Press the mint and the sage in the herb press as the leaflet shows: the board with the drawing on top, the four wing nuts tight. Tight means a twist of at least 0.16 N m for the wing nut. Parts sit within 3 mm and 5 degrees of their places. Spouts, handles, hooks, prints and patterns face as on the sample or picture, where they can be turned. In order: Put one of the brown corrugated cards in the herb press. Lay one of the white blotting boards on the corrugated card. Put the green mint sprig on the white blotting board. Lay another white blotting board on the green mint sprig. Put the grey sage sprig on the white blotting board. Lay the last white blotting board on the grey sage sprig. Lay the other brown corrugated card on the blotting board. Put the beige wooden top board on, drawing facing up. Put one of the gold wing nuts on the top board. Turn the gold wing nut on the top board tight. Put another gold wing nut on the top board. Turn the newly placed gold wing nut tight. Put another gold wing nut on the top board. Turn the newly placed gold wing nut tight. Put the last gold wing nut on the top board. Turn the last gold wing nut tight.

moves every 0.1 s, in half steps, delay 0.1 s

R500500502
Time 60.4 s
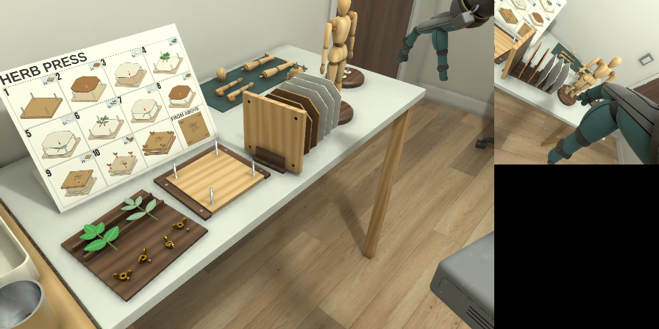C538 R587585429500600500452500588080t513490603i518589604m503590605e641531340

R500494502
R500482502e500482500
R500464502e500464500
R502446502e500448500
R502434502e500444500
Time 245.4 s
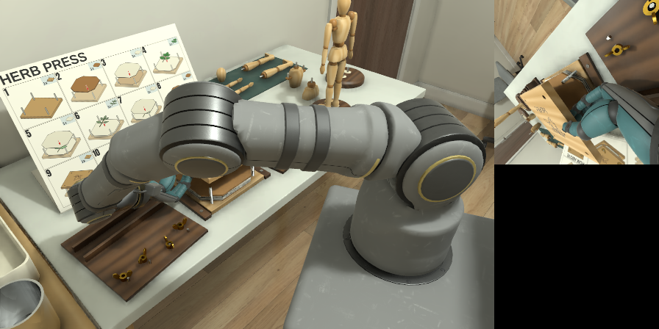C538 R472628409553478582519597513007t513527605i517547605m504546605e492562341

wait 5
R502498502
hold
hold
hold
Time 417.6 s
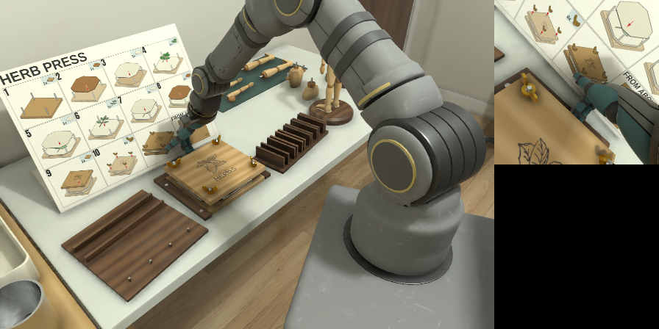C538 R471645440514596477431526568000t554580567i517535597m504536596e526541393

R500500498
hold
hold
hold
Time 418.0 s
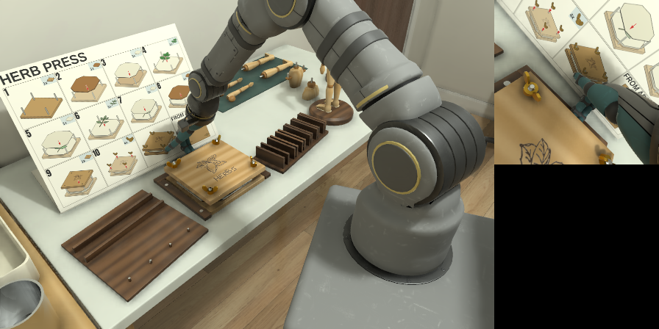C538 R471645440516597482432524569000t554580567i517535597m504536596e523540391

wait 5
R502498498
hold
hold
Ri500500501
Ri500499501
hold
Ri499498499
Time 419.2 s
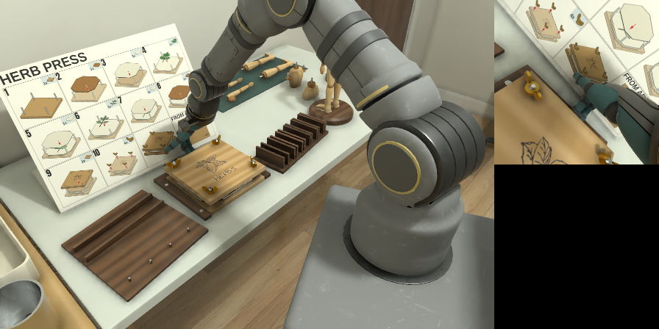C538 R471644440516597482432524569000t554580567i517535598m504536596e524539391

hold
Ri500498498
Ri501499497
hold
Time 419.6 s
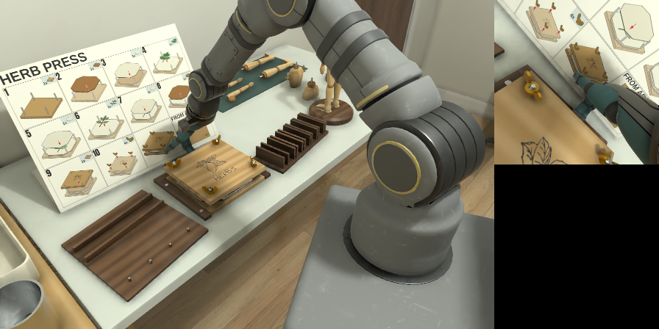C538 R471645440516597482432524569000t554580567i517534597m504536596e523539391

R498498504i500500498
R493498507i499500500
R489496513i499500501
R489488513i499499502
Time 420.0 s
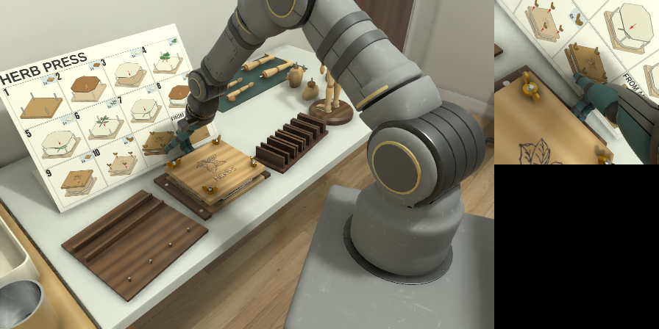C538 R470644440516597482432524569000t554580567i517535596m504536596e523540391

R491476513i500499502
R495462510500502500500i500500501
R501450510500504500500
R509446507500512500500i500500499
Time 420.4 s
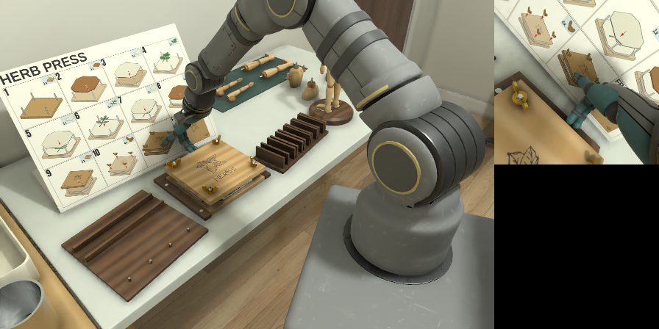C538 R469640442516597482432524569000t554580567i517534598m504536596e523540391

R524448506498522500500
R536454505496534500500
R546458504496542500500
R550464502496548500500
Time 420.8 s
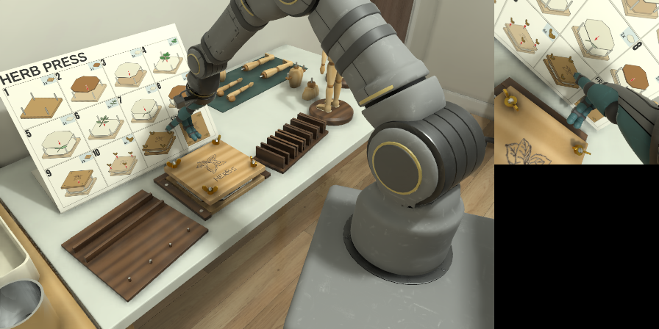C538 R473632443513597479441525577000t554580567i517534597m504536596e525534388

R554468502496552500500
R556478501496552500500
R558488501494552500500
R560500501494552500500
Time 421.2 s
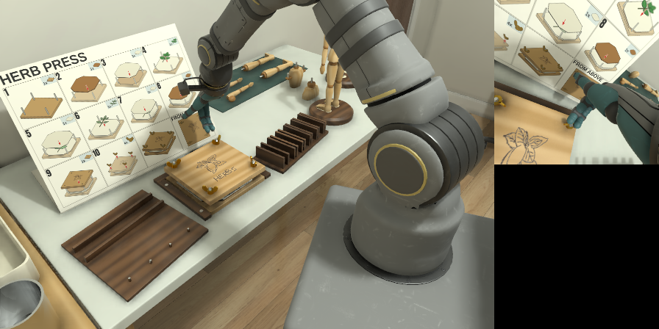C538 R481628443506596474466527590000t554580567i517534597m504536596e526529382

R562510501494552501500
R562520499494552501500
R562526497494552501500
R558532497496548500500
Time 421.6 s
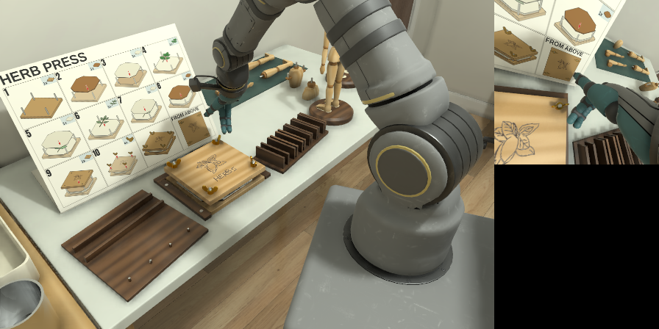C538 R491629443497595470493530595000t554580567i517534597m504536596e526527379

R550536496496540500500
R538538497496528500500
R522538498498518500500
R512540497
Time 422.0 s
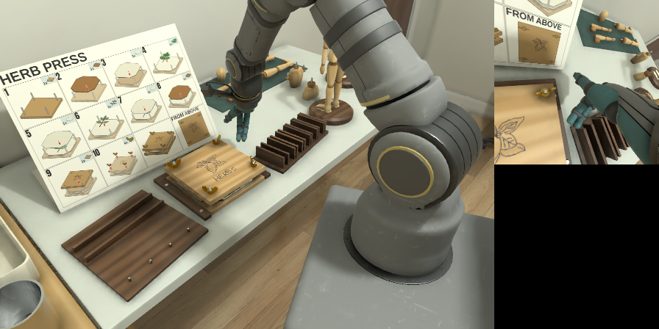C538 R499635442490594469513532594000t554580567i517534597m504536596e524528379

R506540497
R502538496
R500532496
R497526494
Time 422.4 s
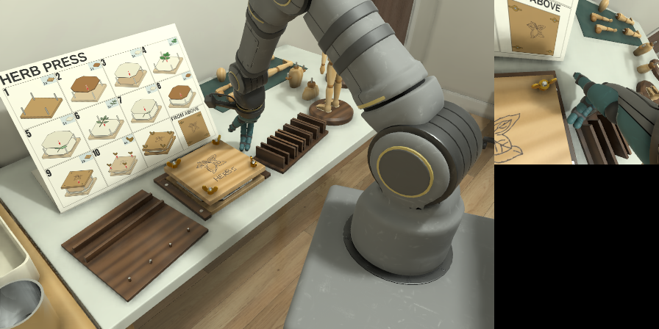C538 R500642442489594469516533593000t554580567i517534597m504536596e522531381

R495518494
R493510491
R493504493
R495500494
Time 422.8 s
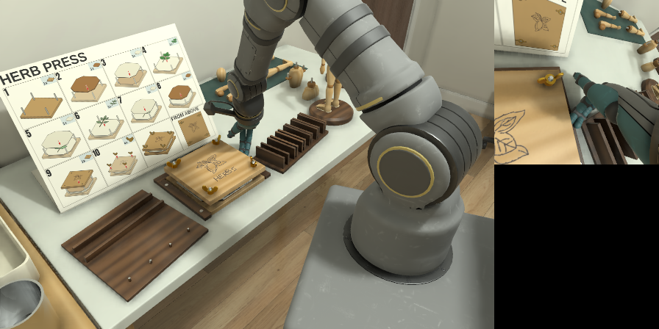C538 R499644441489594469516533593000t554580567i517534597m504536596e521533382

R494500496
R494500496
hold
R496500498
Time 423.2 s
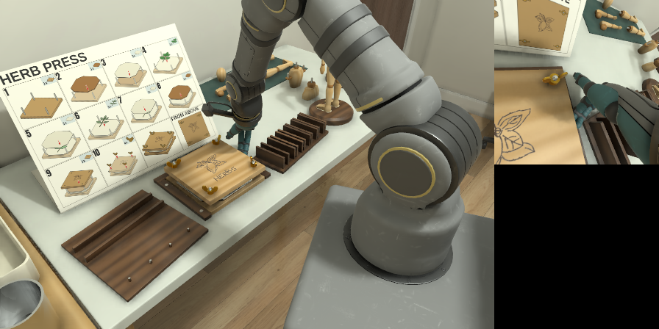C538 R498645440489594469516532593000t554580567i517534597m504536596e520533381

hold
Ri500501500
Ri501501500
hold
hold
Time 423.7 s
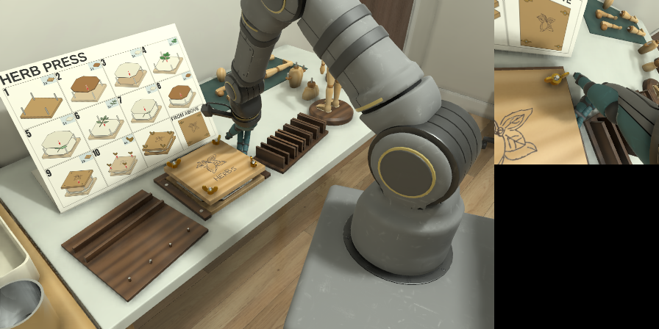C538 R498645440489594469516532593000t554580567i517535597m504536596e520533381

hold
R498498500i499499500
Ri499498500
hold
Ri500498500
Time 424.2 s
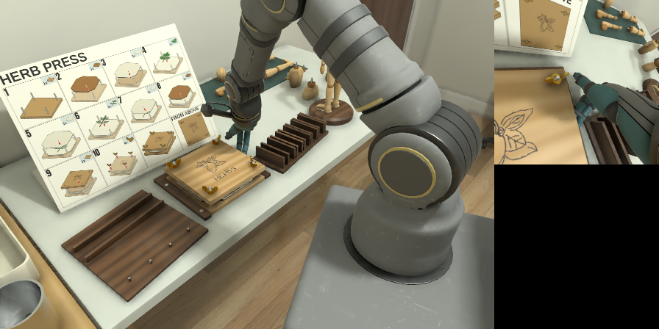C538 R498645439489594469516532593000t554580567i517535598m504536596e520533381

hold
Ri500499499
Ri500500498
Ri500502498
hold
R502500502i500502500
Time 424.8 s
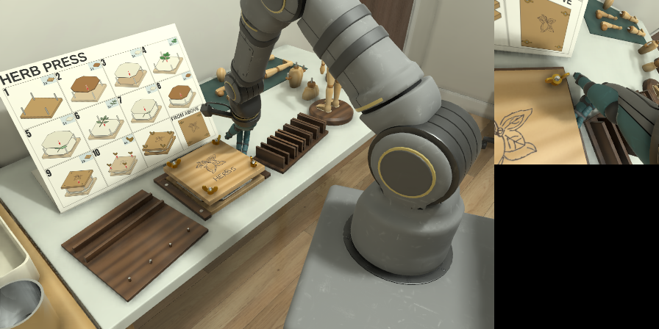C538 R498645439489594469516532593000t554580567i517535596m504536596e520533381

R504500504i500501501
R507496511i500500502
R511490513i500499501
R513476515
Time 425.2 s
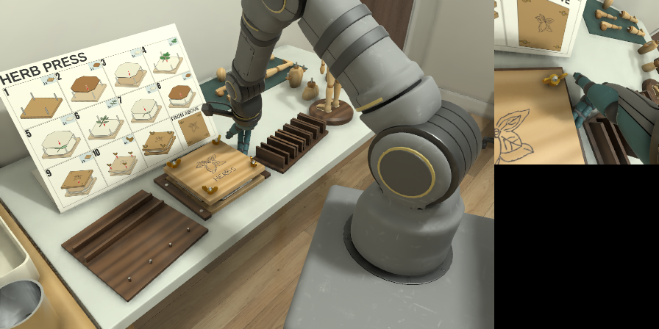C538 R498644440489594469516532593000t554580567i517536598m504536596e520533381

R509458511
R512442501496504502500i500499500
R519432486490510505500
R535426467481518510500
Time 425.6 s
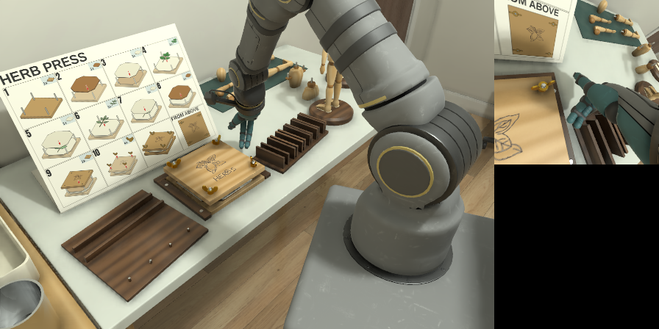C538 R500638442489594468517533593000t554580567i517535598m504536596e523530381

R550426448472526518500
R562430435466532521500
R568440425462536525500
R571458418459538529500
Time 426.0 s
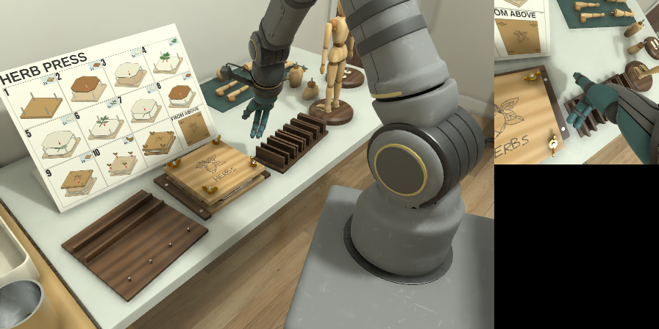C538 R508626433474587458526548584000t554580567i517535598m504536596e533521376

R569476413459540531500
R568498409459540533500
R566518407461540535500
R566536407463540537500
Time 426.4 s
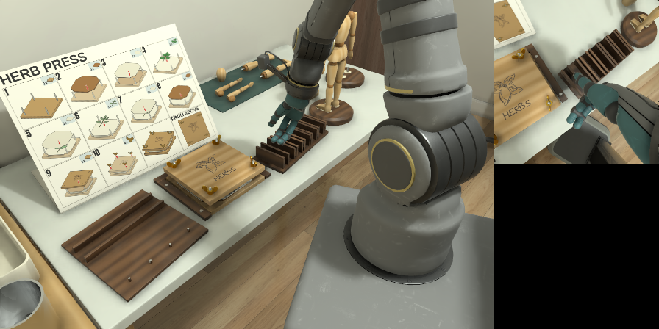C538 R519622419450570449532570564000t554580567i517535598m504536596e545515371

R564548405465540539500
R560556409466538541500
R553560416466536541500
R544564431468534546500e560560597
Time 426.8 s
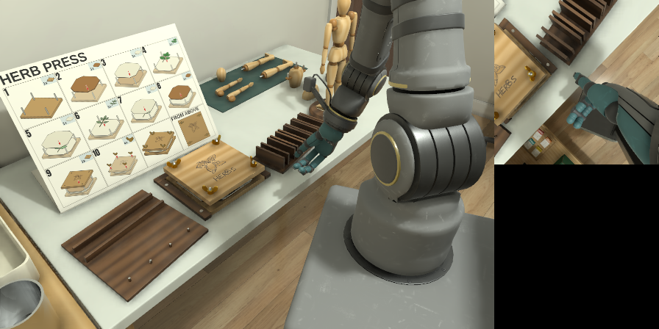C538 R528629403426546451526587542000t554580567i517535598m504536596e552516375

R533568447470530548500e573584610
R521572462472526552500
R510576477473520554500
R501578488475518556500
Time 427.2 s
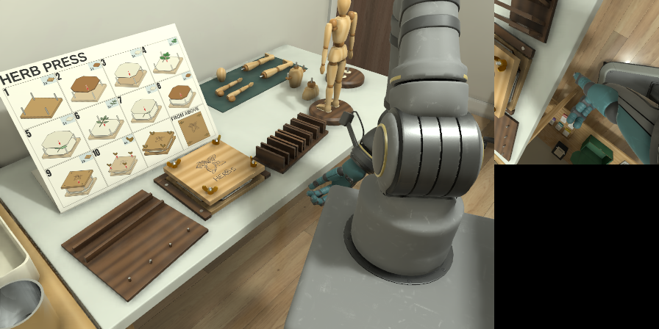C538 R533639395410515459506597522000t554580567i517535598m504536596e562527392

R494578496477516556500
R492572497480514552500
R492562499484512547500
R492550497487510537500
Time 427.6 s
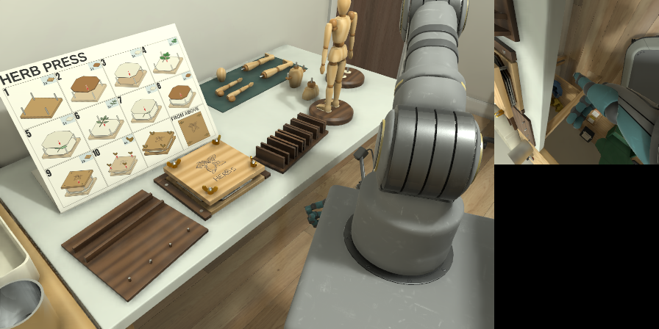C538 R533650395407481467476597511000t554580567i517535598m504536596e575553405

R494536498490506525500
R496522500495504516500
hold
hold
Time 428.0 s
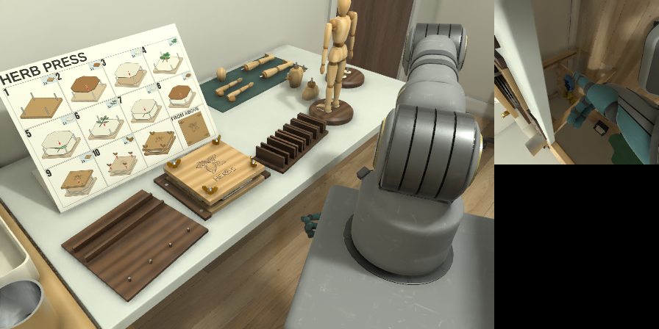C538 R532655395410466472462592507000t554580567i517535598m504536596e580569407

hold
R498500500
hold
R498498500
R500494500500498494500
R500486500503498488500
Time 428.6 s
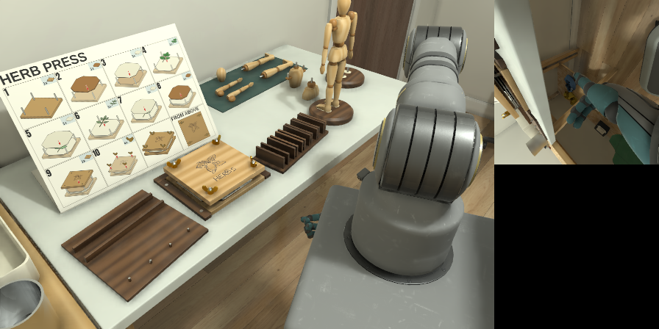C538 R532655395410465472462592507000t554580567i517535598m504536596e580570407

R502470500508494479500
R504454500513492469500
R504440500518488457500
R504430502520486450500
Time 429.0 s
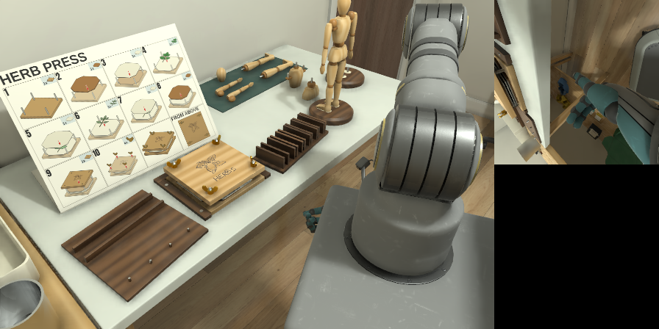C538 R533651395408478468474596510000t554580567i517535598m504536596e578561407

R497424510523484446500
R490422519525480446500
R479426534528476448500
R470428548530472450500
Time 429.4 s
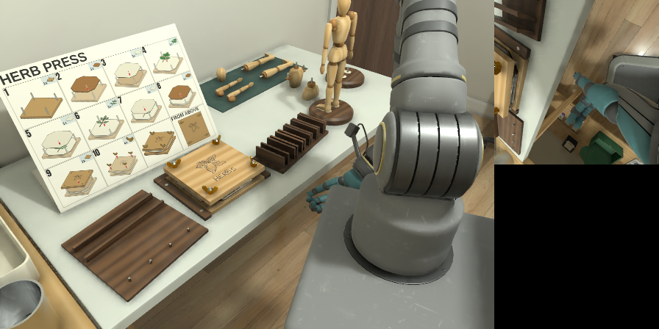C538 R533640396410511459502598522000t554580567i517535598m504536596e566536398

R459432563532470453500
R452434572534468455500
R447438578536468457500
R443442580536466459500
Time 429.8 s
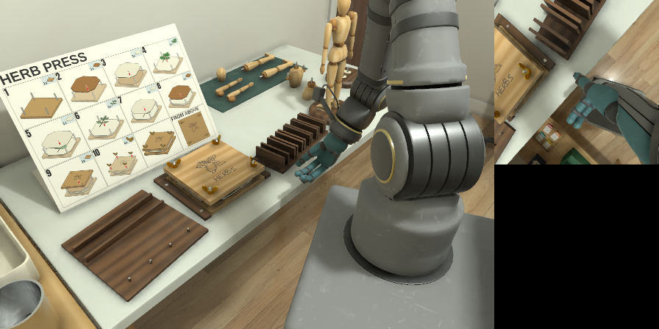C538 R527630405425542449522589541000t554580567i517535598m504536596e553520382

R441454581535466461500
R439468581537464463500
R435484581539464465500
R431500581539464465500
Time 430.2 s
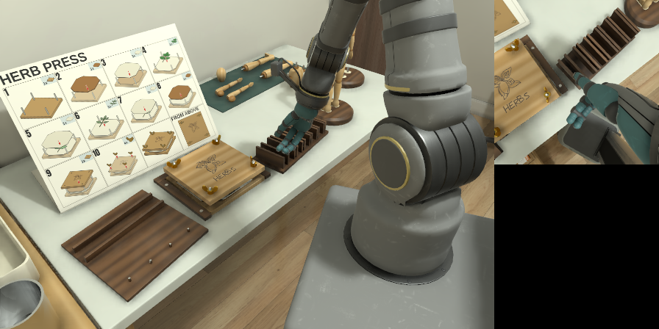C538 R519624418448567447530572563000t554580567i517535598m504536596e546516373

R429516582541462467500
R427530582541462469500
R429538578538462473500
R436542569536466477500
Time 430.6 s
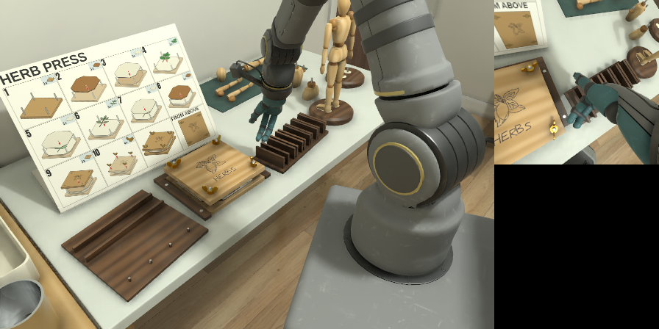C538 R508627432473586456526551582000t554580567i517535598m504536596e536519376

R449544554530472482500
R465546537521480486500
R480548522513488491500
R491548509
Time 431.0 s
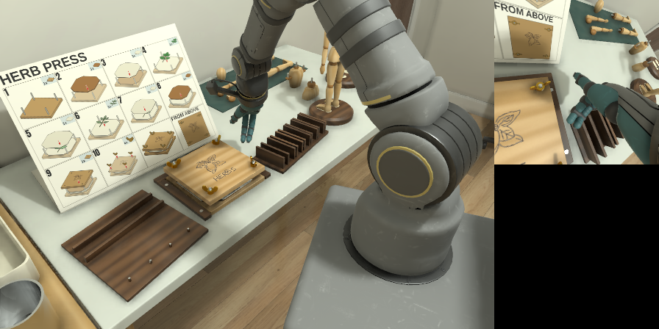C538 R501635441488594467517535592000t554580567i517535598m504536596e526526379

R496546502
R498544498
R496536496
R495526494
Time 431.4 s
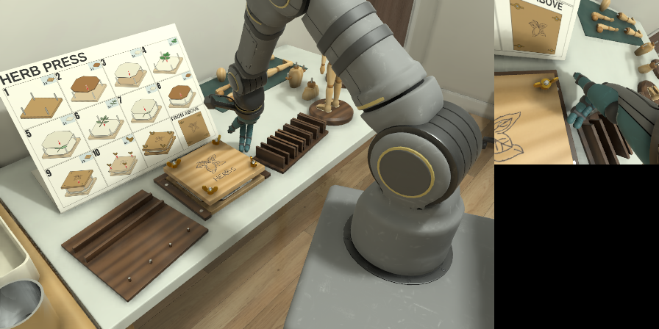C538 R500642441490594468516533593000t554580567i517535598m504536596e521531381

R495516492
R495508492
R497502492
R497500492
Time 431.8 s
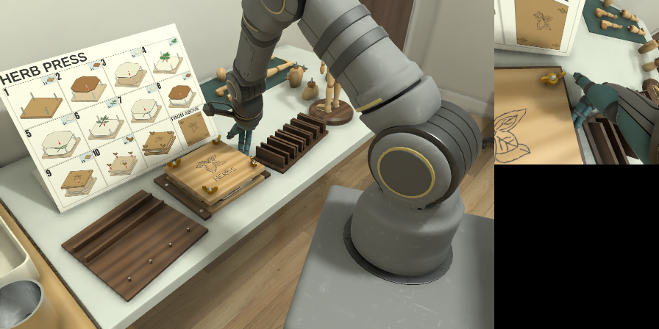C538 R499645440490594468516533593000t554580567i517535598m504536596e520533382

R495500494
R495500494
hold
R498498496
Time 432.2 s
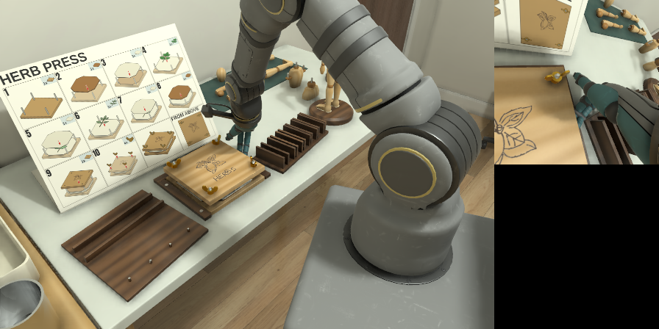C538 R498645439490594468516533593000t554580567i517535598m504536596e519533381

hold
R498500498i500500499
hold
Ri500499498
hold
Ri500498499
Ri500498500
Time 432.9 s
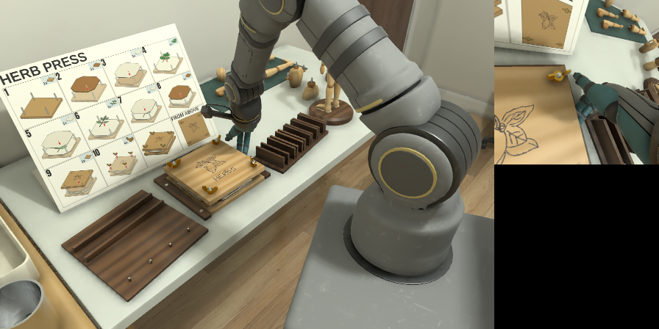C538 R498645439490594468516533593000t554580567i517535596m504536596e519533381

R500498500i499498501
R502498502i499498501
R502496502
Ri500500501
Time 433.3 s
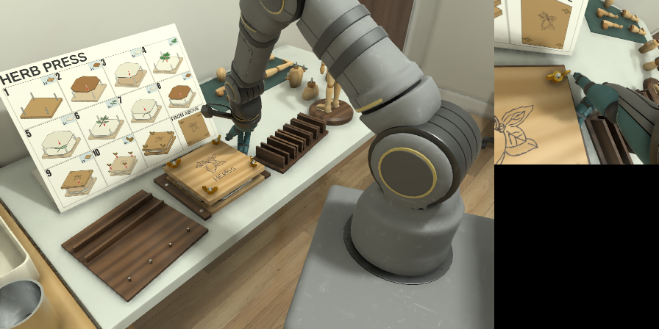C538 R498645439490594468516533593000t554580567i516534598m504536596e519533381

Ri501501499
R500498500i501504499
Ri502506500
R498498498i500502500
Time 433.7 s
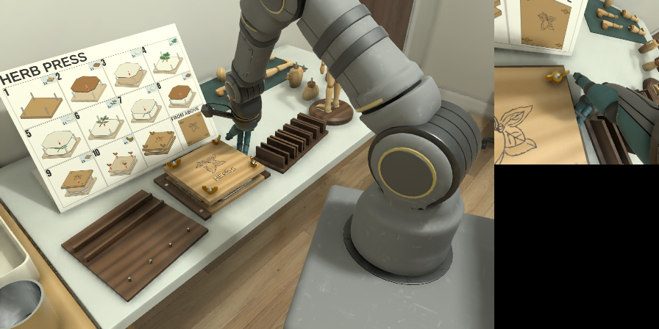C538 R498645439490594468516533593000t554580567i517536597m504536596e520532381

Ri500499500
Ri499497500
hold
hold
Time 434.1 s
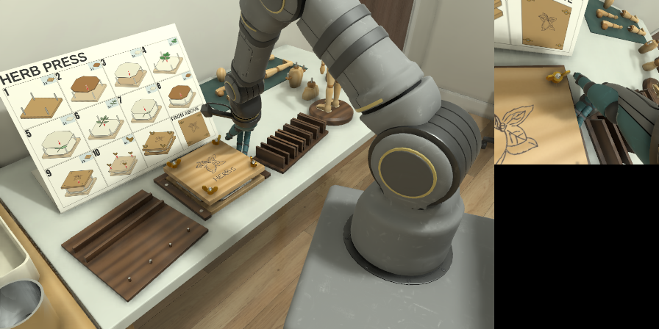C538 R498644439490594468516533593000t554580567i517536598m504536596e519532380

R500500498i500498499
Ri500497498
R498500498i500497498
Ri499497498
Ri499497498
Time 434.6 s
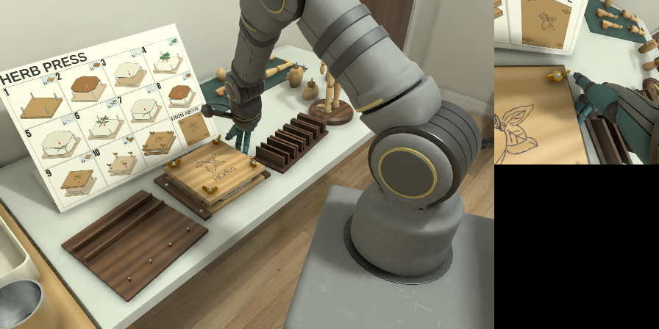C538 R498645438490594468516533593000t554580567i518534597m504536596e519532380

hold
hold
Ri500498499
R500500500i500499500
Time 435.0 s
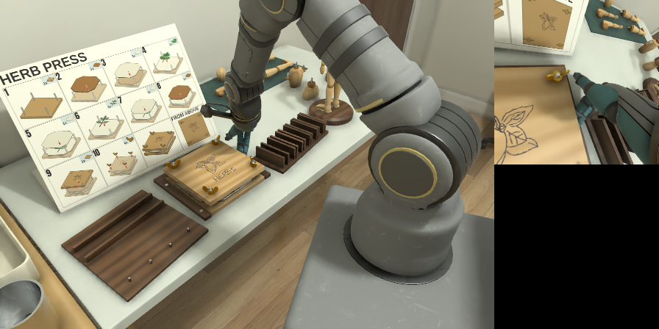C538 R498645438490594468516533593000t554580567i517534597m504536596e519532380

Ri500501500
Ri500502501
Ri501503501
R502500502
R505500506i501500500
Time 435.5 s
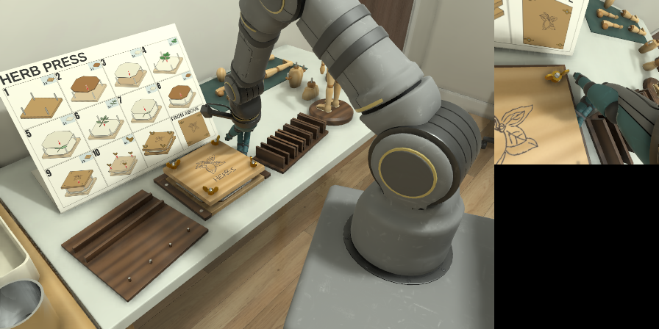C538 R498645438490594468516533593000t554580567i517536598m504536596e519532380

R507496513i500499500
R511492517
R510478519
R509456517502502502500
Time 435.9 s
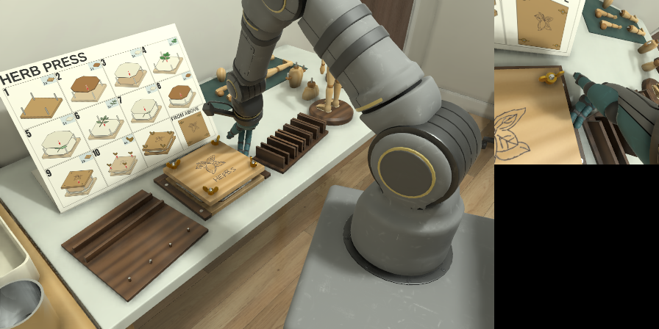C538 R499644440490594468516533593000t554580567i517535598m504536596e520532381

R511438507498504504500
R521430490491510507500
R535426469481518510500
R550426450473526516500
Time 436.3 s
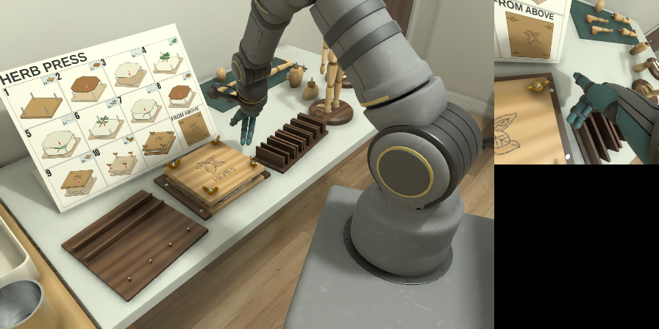C538 R502635441486593467518535592000t554580567i517535598m504536596e524528379

R562430435466532521500
R569442423462536525500
R571458418459538529500
R569478413459540531500
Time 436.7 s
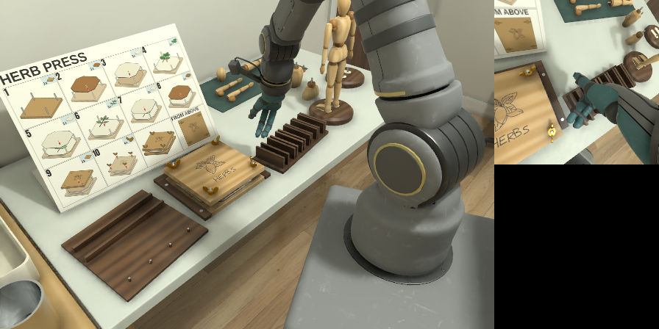C538 R511624430469584455528554580000t554580567i517535598m504536596e536519374

R568498411461540533500
R566518407461540535500
R566536405463540537500
R564548405465540539500
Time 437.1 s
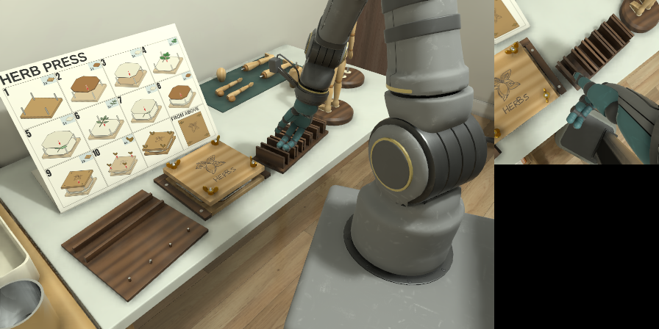C538 R521623415444565449532575559000t554580567i517535598m504536596e546514371

R560556409464538541500
R553562418466536543500
R544564431468532546500
R533568447470528548500
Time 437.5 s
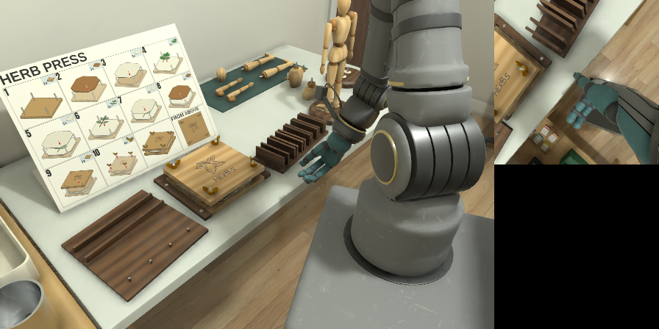C538 R530631400421538453522591536000t554580567i517535598m504536596e553517378

R521572462472524550500
R510578477473522554500e587638610
R501580488477518556500
R494580496477516558500
